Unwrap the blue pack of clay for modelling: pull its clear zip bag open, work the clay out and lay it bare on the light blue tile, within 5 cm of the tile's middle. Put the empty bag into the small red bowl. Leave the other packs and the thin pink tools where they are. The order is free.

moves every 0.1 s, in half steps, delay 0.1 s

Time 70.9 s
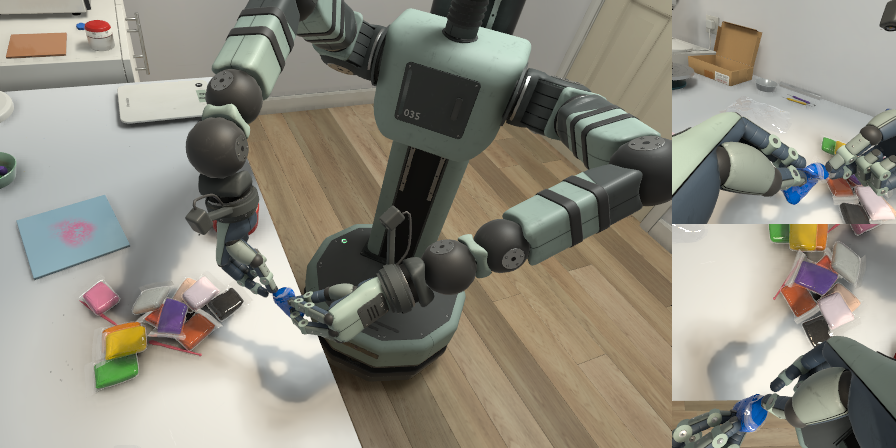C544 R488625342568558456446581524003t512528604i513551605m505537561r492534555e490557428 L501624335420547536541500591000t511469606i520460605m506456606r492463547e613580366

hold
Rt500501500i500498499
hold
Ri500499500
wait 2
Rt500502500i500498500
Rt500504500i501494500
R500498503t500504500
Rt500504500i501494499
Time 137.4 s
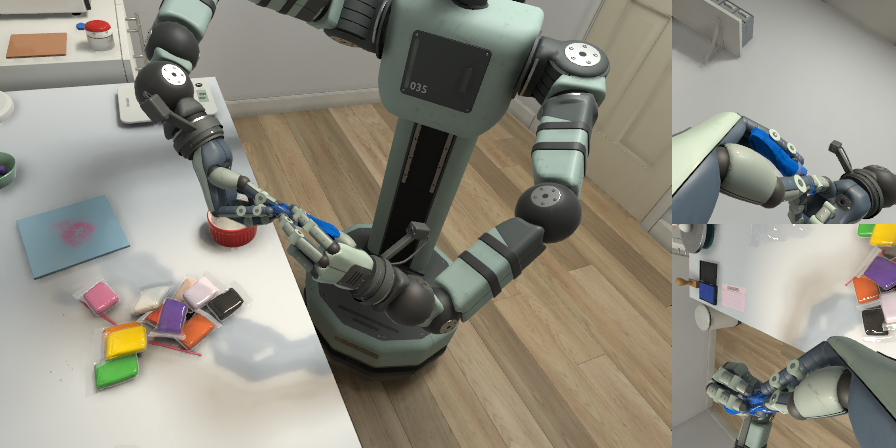C544 R488597351591500458484592465000t510532605i520538604m505543607r492536547e459554452 L498595347423472557535556575010t513476605i520457604m505450607r492466551e593606371

Lr500500498
Lr500500498
Lr500500498
Lr500499498
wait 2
L510498497r500499499
R494500505 L512498497
R493500507 L514498495m500511495
R491498506 L515496493
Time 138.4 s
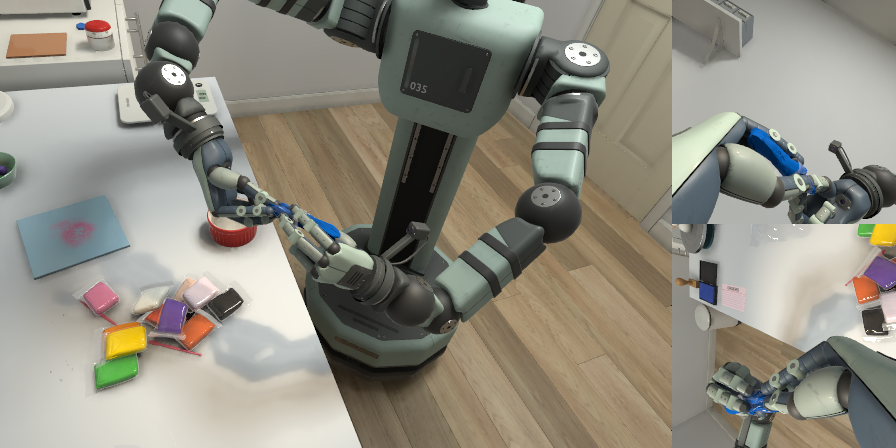C544 R488597351591500459484592465000t510532605i520538604m505543607r492536547e459554452 L498595347423472557535556575009t512476605i520457604m505450607r492464547e593606371

R488498506
R488500506 L516498492
R485502507 L519498491
hold
Li499504499
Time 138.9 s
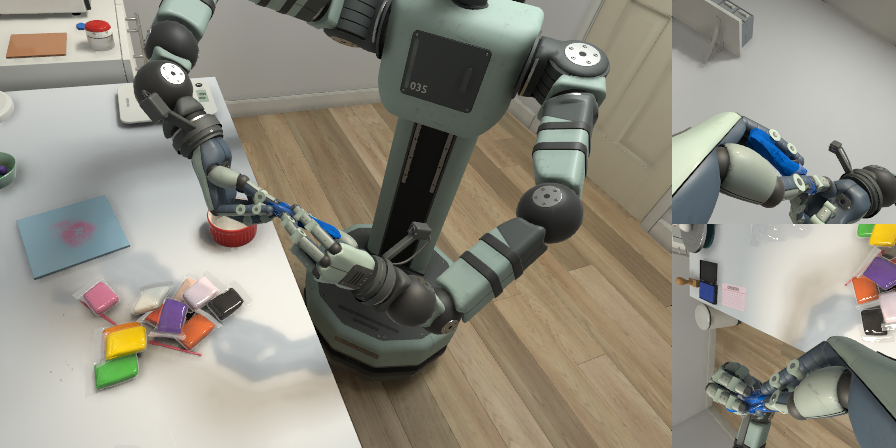C544 R488597351591500459484592464000t510532605i520538604m506544607r492536547e459554452 L499595347423472557535556575009t512475605i520458604m506450607r492464547e594606371

hold
Lt502482494i499504498
R488500506
Li499504498
hold
R486500505 L516498492
L517498490
R485502507
L520496490m499512494
R484500508m497478485
R483500507 L520496490
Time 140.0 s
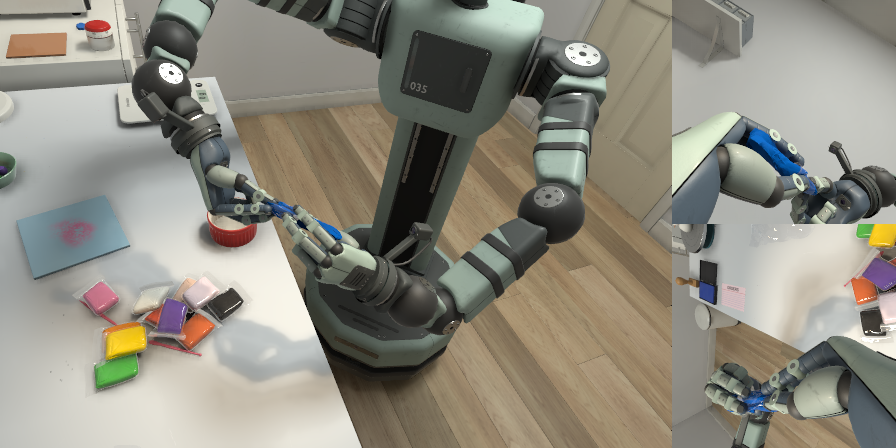C544 R487597352591500459484592464000t510532605i520538604m506544607r492536547e459554452 L499595347423472557535556575008t511475605i520458604m506450607r492464547e594605371

L517498490
L517498490
hold
hold
hold
R492500504 L509498494
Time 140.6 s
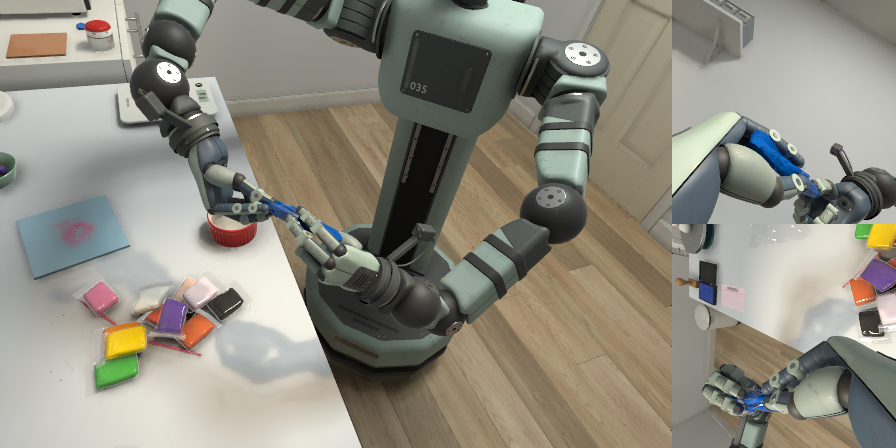C544 R487597352591500459484592464000t510532605i520538604m506544607r492536547e458554452 L500595346423472557535556575008t511474605i520458604m506450607r492464547e595605371

R497500500 L505498496t503486496i499501499m499508495r500500501
R499500502 Lt502494498i500493501m499501497r500501504
Lt501501499i501487501m499495498r500503506
R496500505 L508498499t501503500i500487501m499495499r500502506
R494500505 L511498498i500490501m500496499r500501505
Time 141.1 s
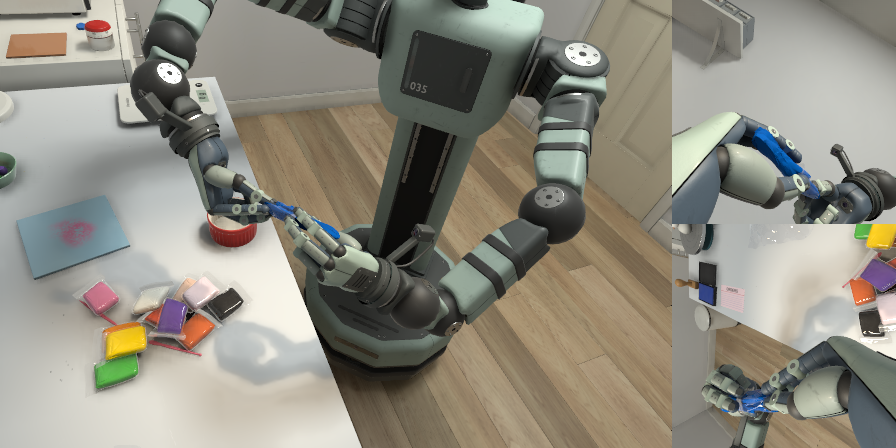C544 R486597352591500458484592465000t509532605i520538604m506543607r492536547e458554452 L500595346423471557534556575017t512476604i520448605m505446605r492466552e594606371

R494498505 L510498500t501501500i500496500
L508498499m500499500
Li500501500
hold
R502498501
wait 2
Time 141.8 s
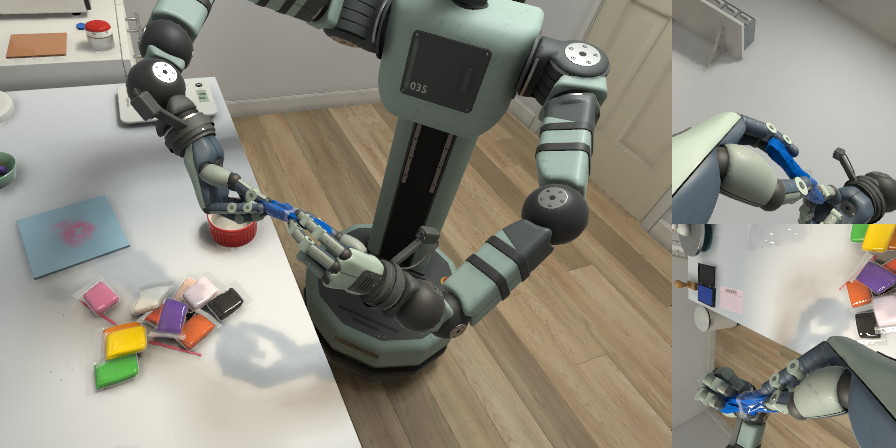C544 R485597352591500458484592465000t509532605i520538604m506544607r492537547e458555453 L501595345423472557534556575021t513478604i520444605m505444605r492466555e595606370

R503498502t508538479i493486492m497479487r500501499
Rt506531486i495489495m498483490
Rt505524490i496492496m498486492
Rt505521492i497494497m498488493
Rt505518494i498495498m499489494
Rt504516495i498496498m497490495
Rt503514496i498496499m497491496 Lt499499500i500502500m500502500
Rt503513496i498497499r500499501 Lt499495500i500505500m500505500
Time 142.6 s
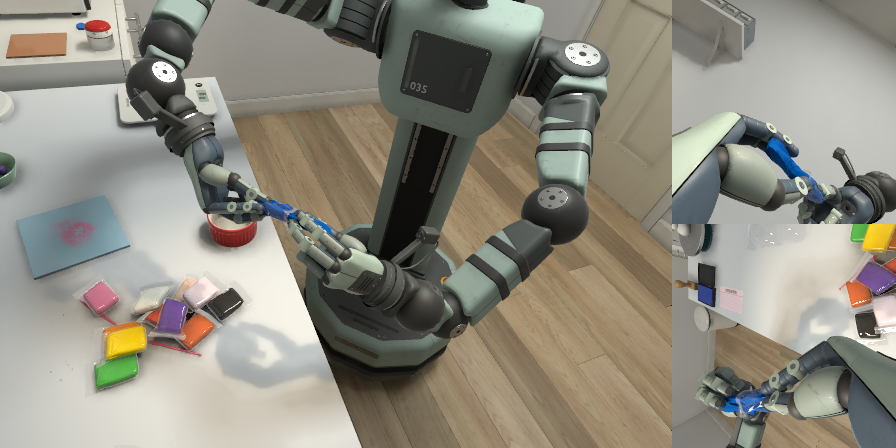C544 R485597352591500458484592465000t509531606i521538604m506544608r492537547e458554453 L501595345423472557534556575021t513477604i520445605m505444605r492466555e595606370

Ri498498499 Li500505500
Rt504512497r500499502 Lt500495500i500506500m500505500
Rm498492496 Lt500494500i500506500m500506500
Rr500499502 Lt500493500i500506500
Rt504512497 Lt500498499i500507499m500507499
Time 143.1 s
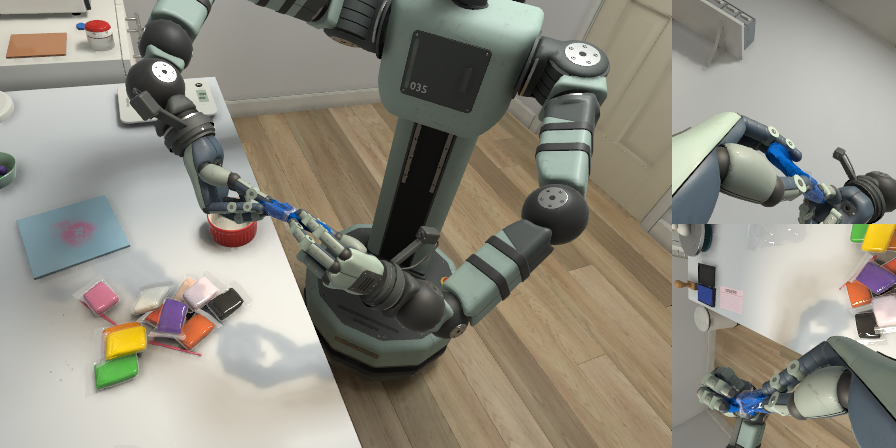C544 R485597352591500458484592465000t509530606i520538604m506544608r492535549e458554453 L501595345423472557534556575013t512476606i520452606m505449607r492466555e595606370

Li500507499m500508499
Rr500500501 Li499507499m500508499
Li499506499m500508499
Ri499498499 Lt501494499m500504498
Lt501488498m499505497
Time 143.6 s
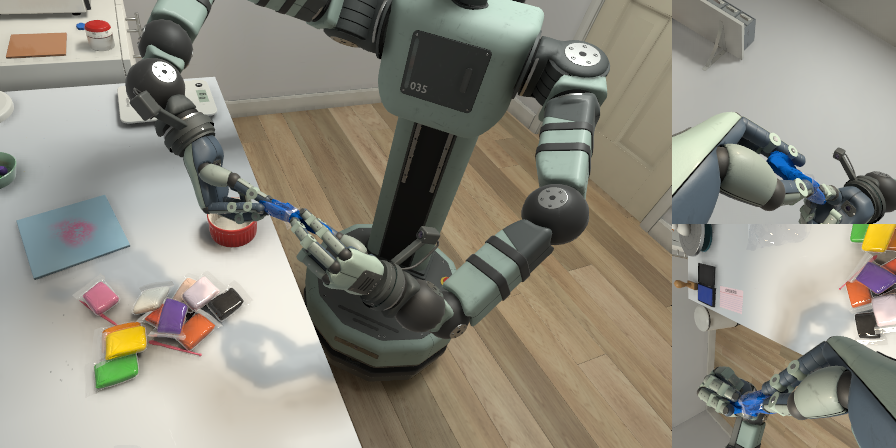C544 R485597352591500458484592465000t509530606i520538604m505544608r492535550e458554453 L501595345423472557534556575010t512479605i521458605m505454606r492466555e595606370

Lt501483496i498505498m499507496r500500497
hold
Rt504512497
Lr500500498
Lt501487497r500500498
Lr500500498
Lr500500498
L505498504r500500498
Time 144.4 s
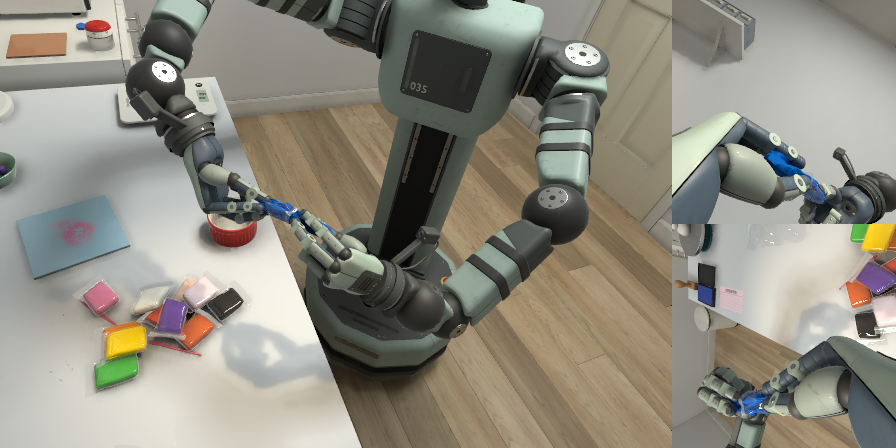C544 R485597352591500458484592465000t509530606i520538604m505544608r492535550e458554453 L501595345423472557534556575007t513476605i520459605m505454606r492466550e595606370

R500498503 L508498503r500500498
R496498505 L510496500r500499498
R494498505 L511496498
R491498506 L511498498
R491500506 L514498498r500499499
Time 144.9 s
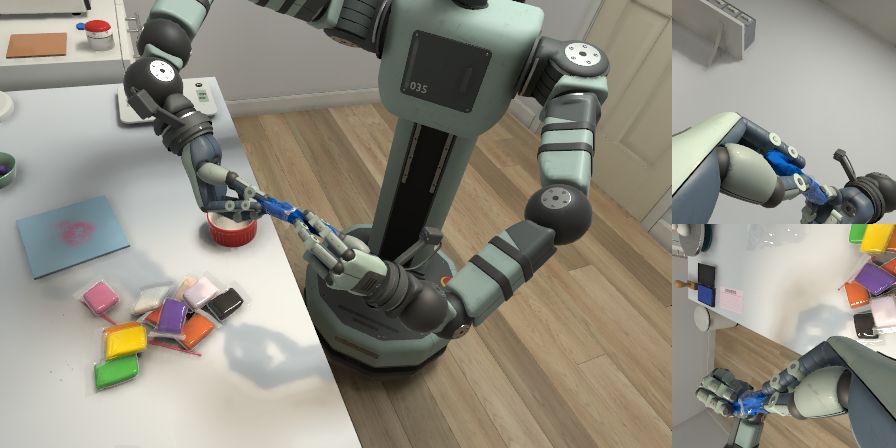C544 R484597353591500459484592465000t509530606i520538604m505544608r492535550e458555453 L502595345423472557535556575006t513475605i520459605m505454606r492465548e596605370

R491500506 L515498496
R491500506
Lr499499500
L508496499
hold
hold
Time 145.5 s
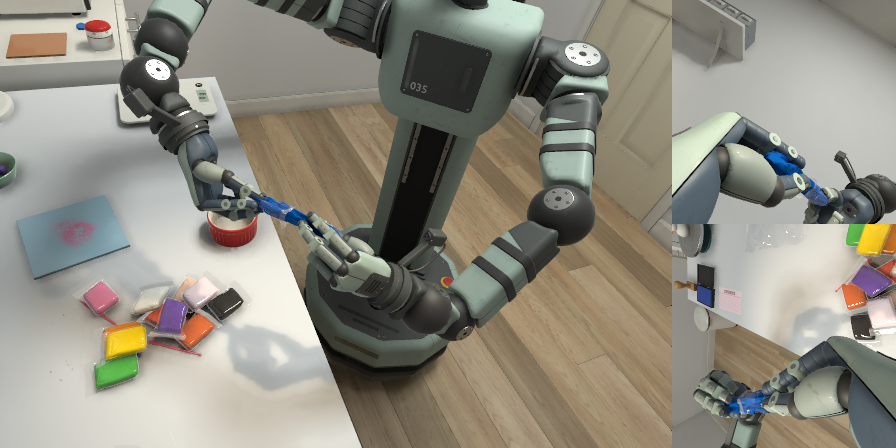C544 R483597353591500458484592465000t509530606i520538604m505544608r492535550e458555454 L503595344423472557535556575005t513474605i520459605m505454606r491464547e597605370

hold
Lt501484495i498506498m499510495
Lt502478492i497509496m499512493
hold
Lm500512494
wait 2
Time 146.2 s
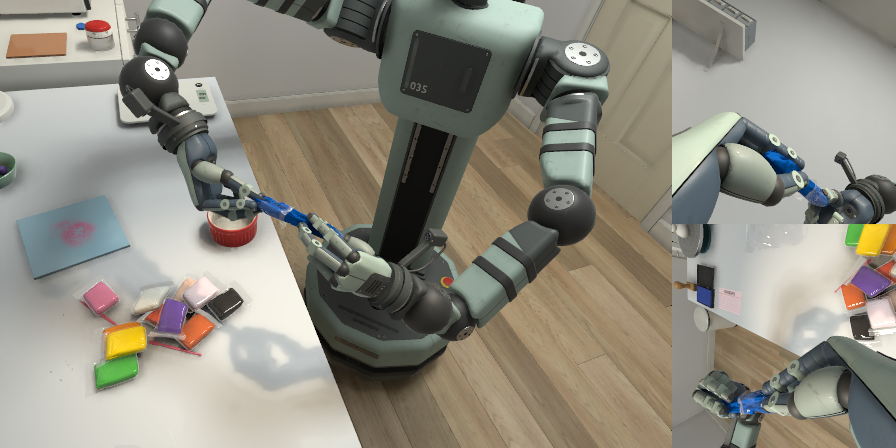C544 R483597353591500458484592465000t510530606i520538604m505544608r492535550e458555454 L503595344423472557535556575001t513472604i518460605m501457606r491464547e597605370

R498498503 L508498499
R494498505 L511498498
R491498506 L514496498
R491498506 L515496496
R491498506 L515496496
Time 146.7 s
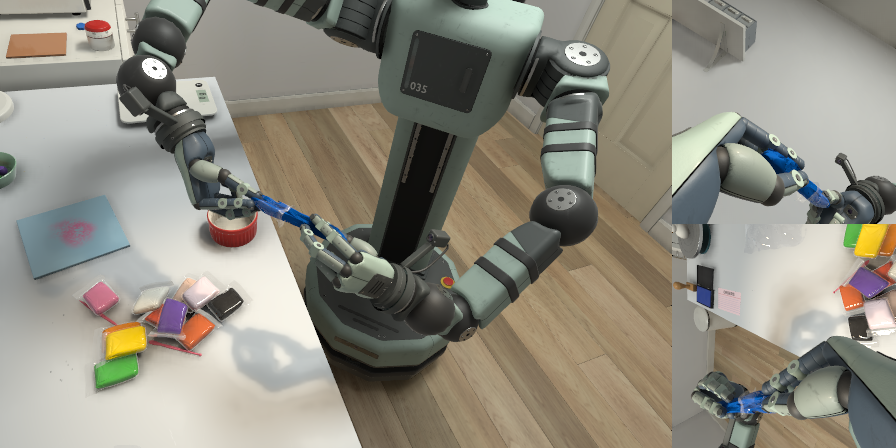C544 R481597354591500459484592465000t510530606i520539604m505544608r492535550e457555454 L505595344423472557535556575000t513471604i518460605m501457606r491464547e598605369

R491500506 L514498495
R492500504 L512496497
hold
hold
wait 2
R503498500 Lt502481493
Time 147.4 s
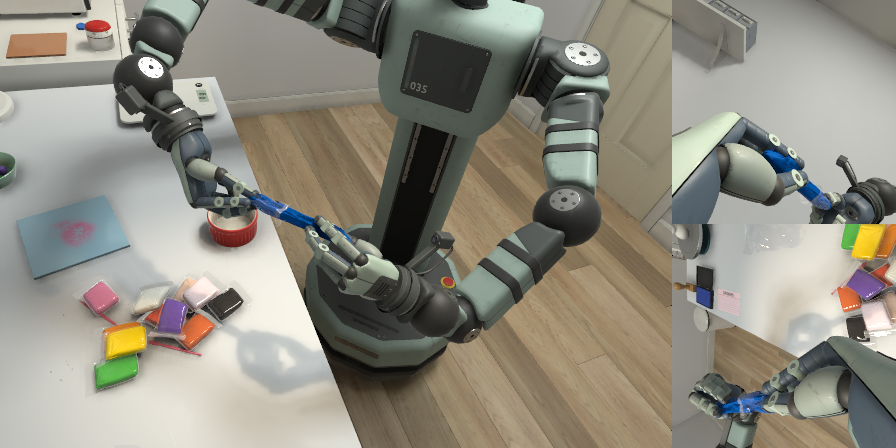C544 R481597354591500459484592465000t510530606i520539604m505544608r492535550e457555455 L506595343423472557535556575000t513471604i518460605m501458606r491464547e599605369

R510498497
R511498498
hold
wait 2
Rt503509498i500499500m500495497r500500501
Rt503501498i502510502m500503498r500499503
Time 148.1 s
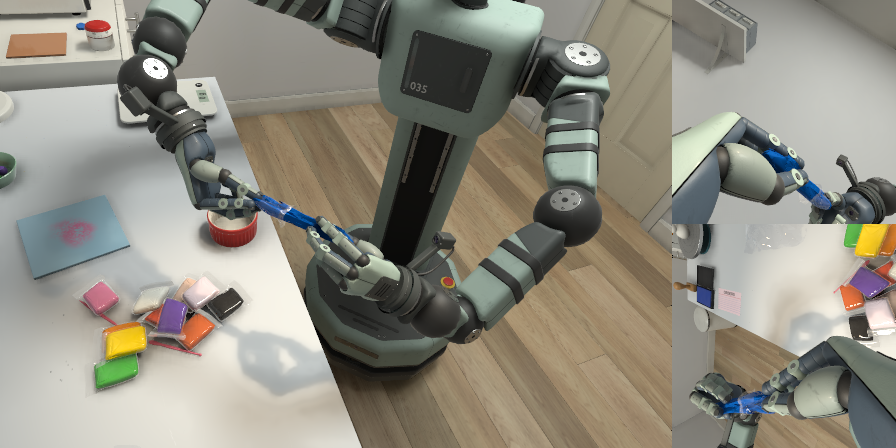C544 R482597354591500458484592465000t510530606i520539604m505544608r492535550e457555454 L506595343423472557534556575000t514471604i518459605m501458606r491464547e599605369

Rt503491499i502517502m500514499r500499504
Rt502487499i500516500m499516499r500499504
Ri499513499m500513499
Ri498509500
Ri499505500
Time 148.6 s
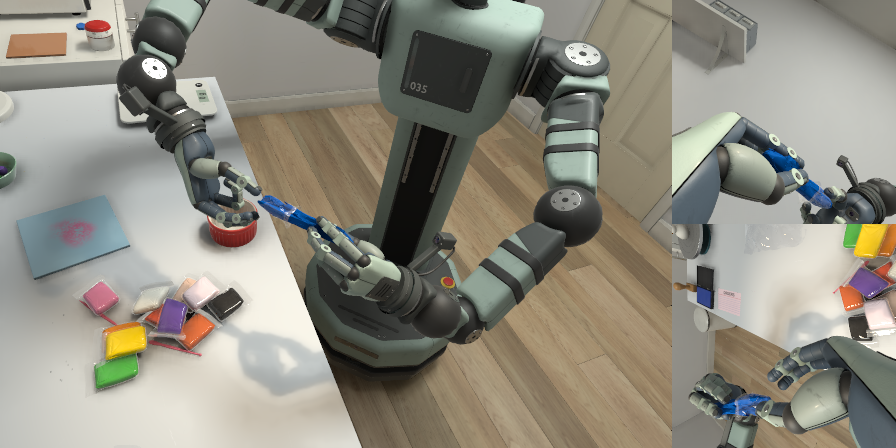C544 R482597354591500458484592465028t513519605i520558605m506560605r492534555e457555454 L506595343423472557534556575000t514470604i518459605m501458605r491464547e599605369

hold
hold
Li498510496
hold
hold
hold
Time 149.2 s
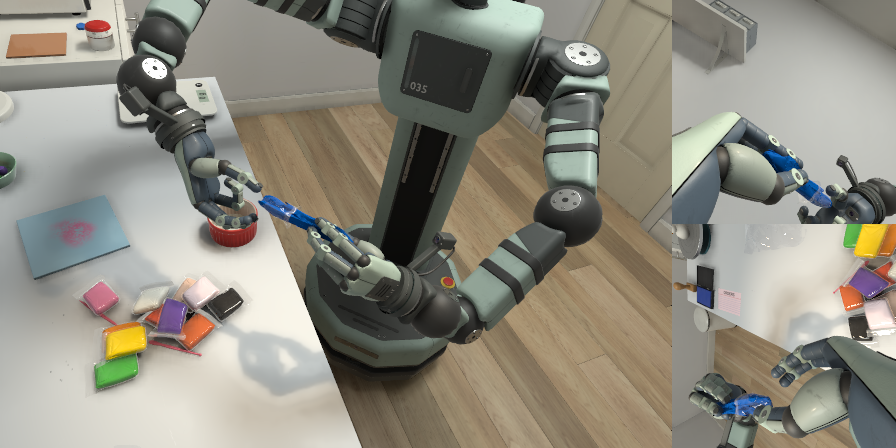C544 R482597354591500458484592465030t513518605i520560605m506561605r492534555e457555454 L506595343423472557534556575000t513471604i515459605m501458605r491464547e599605369

Ri500501500
Rt500497500i500505501m499496498
Rt500488501i498515502m499483487
Rt500478500i496523500m499478473
Rt500476498i496522497m500481466
Rt500482497i495514496m500493474
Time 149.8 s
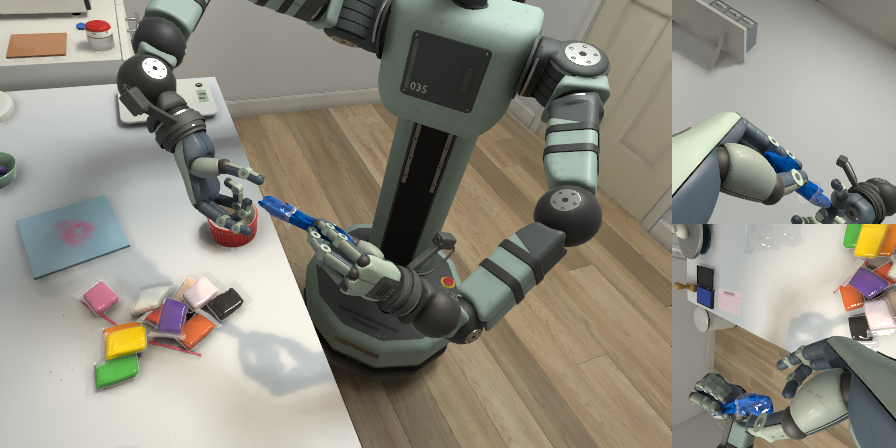C544 R482597354591500458484592465053t513496605i516585605m505537574r492534555e457555454 L506595343423472557534556575000t513471604i515459605m501458605r491464547e599605369

Rm501499485
Rt500496499m501499493
Ri499501500m500499496
hold
R503502502496502499500t500509502i499490502m500500499 L503498502507500497500
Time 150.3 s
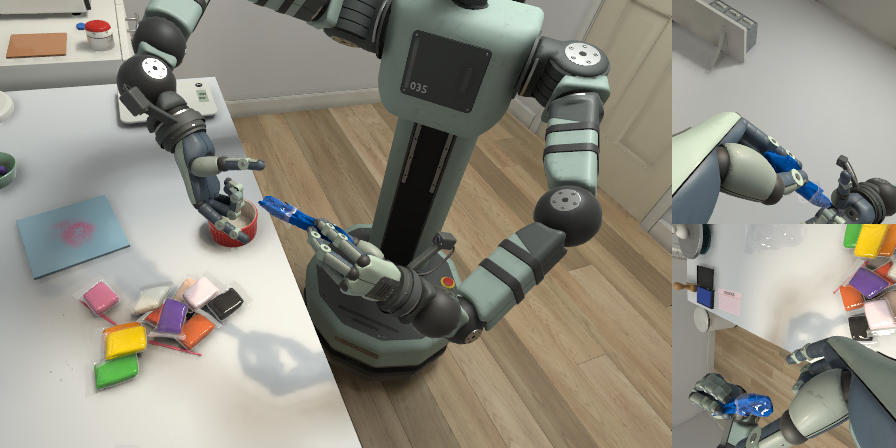C544 R482597354591500458484592465061t512489603i513590603m505536563r492534555e457555454 L506595343423472557534556575000t513471604i515459605m501458605r491464547e599605369

R508506506491508499500t500512502i499486502 L503500502519500491500
R511508508487512498500t500514501i500485501 L503500502529500487500
R513506509484512498500t500512500i500488500 L505500504533500485500
R513508509482512497500t500509500i500489500 L505502504534500483500
R514508508482512497500t500509500i500489500 L503502502534500483500
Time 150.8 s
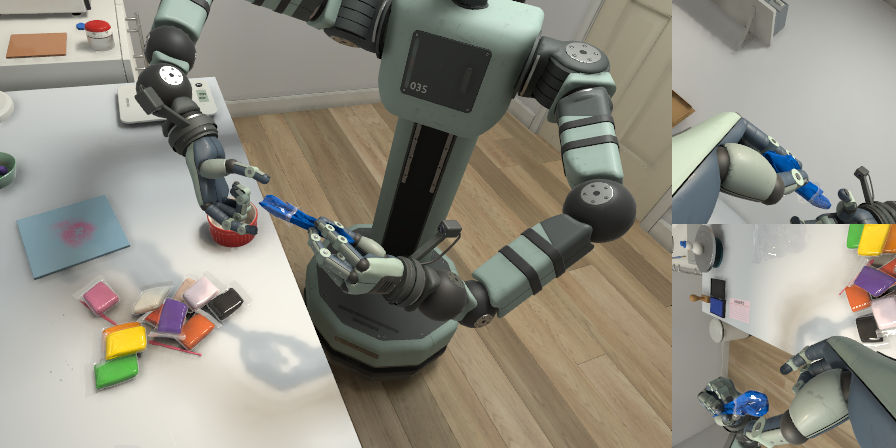C544 R484599355587493451482588455034t512506605i512569605m505536563r492534555e454557460 L506595343419467549540532586000t514471604i515459605m501459605r491464547e609596365

R515506506484512498500t500510500i500489500 L502502504534500483500
R516504504483512500500t500509500i500495500 L502500504533500485500
R518504503484512498500t500502500 L503500502533500485500t501481492
R518504503484512498500t500502499i500494499m500500498r500500499 L503500502534500483500
R519502501482512497500t500500499i500498500m500500499r500500501 L504500505534500483500e528474498
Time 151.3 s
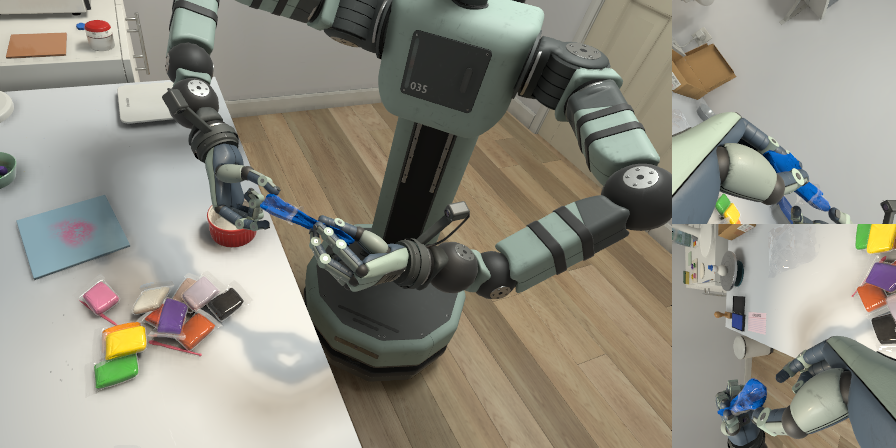C544 R488600355581484443477580445020t513515605i513560605m505536562r492534555e452561463 L506596343414466538542496591000t514471604i515459605m502459605r491464547e617587364

R519502501482512497500t500504500 L504500505533500485500
R520502500484512498500t500503500i500498500r500500501 L503500502533500485500
R521500498484512498500t500504500i500496499m500500499r500500498 L503498502534500483500
R521500498482512497500t500501500i500501500m500500501r500500499 L502498504534500483500
R521500498482512497500t500501500i500502500 L502500504534500483500
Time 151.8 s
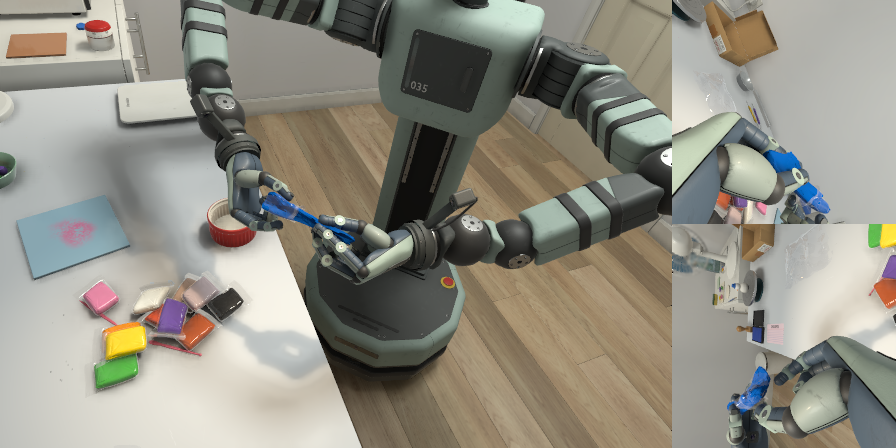C544 R492601354574473438472571436014t513519604i513556605m505536561r492534555e451566462 L506596343409469527539462584000t515471604i515459605m502460604r491464547e623579364

R518500498487510498500r500500501 L502500504528500488500
R511498498 L503498502515500493500
hold
hold
hold
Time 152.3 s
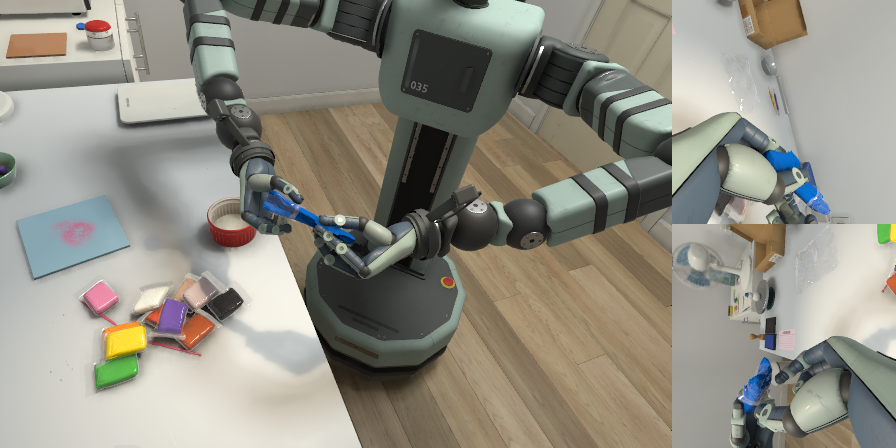C544 R494601354571469436470568433015t513520604i513559605m505536562r492534556e451568461 L506597343407471523536449578000t515471604i515459605m502460604r491464547e625575364

hold
hold
L499500502
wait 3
R508498499t500503500i500498500
R516500494t500501500i500499500
